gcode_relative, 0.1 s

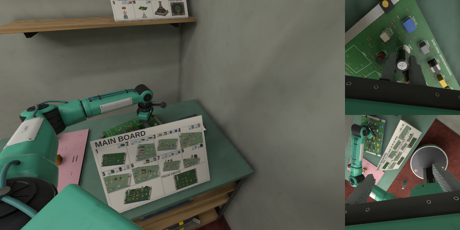R 460 75 1499, 8 18 -98, -4 -98 -19, 110. L 602 432 855, 0 0 -100, -95 -31 0, 23. Base. Camera 131 41 1442, 68 35 -65, 45 -89 0

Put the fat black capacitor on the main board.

T2 G91 G1 X0.0 Y0.0 Z-1.0 A0.0 B0.0 C0.0 S14.2
